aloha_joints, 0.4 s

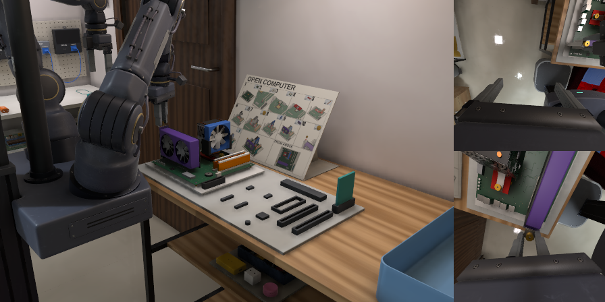R joints -40 58 8 78 -24 61 126, 417 152 919, 0 1 -100, -91 -41 0, 23. L joints -4 -8 -15 110 -23 75 -5, 315 348 1073, 0 0 -100, 0 -100 0, 110. Torso joints 511. Base. Camera -345 -1014 1315, 63 70 -34, 74 -67 0
[-0.076, -0.141, -0.259, 1.916, -0.394, 1.316, -0.091, 1.00, -0.699, 1.016, 0.145, 1.359, -0.418, 1.063, 2.202, 0.21, 0.511, 0.000, 0.000, 0.000]

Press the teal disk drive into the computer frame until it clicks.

[-0.076, -0.141, -0.258, 1.916, -0.394, 1.317, -0.090, 1.00, -0.675, 0.954, 0.174, 1.361, -0.424, 1.128, 2.183, 0.21, 0.511, 0.000, 0.000, 0.000]
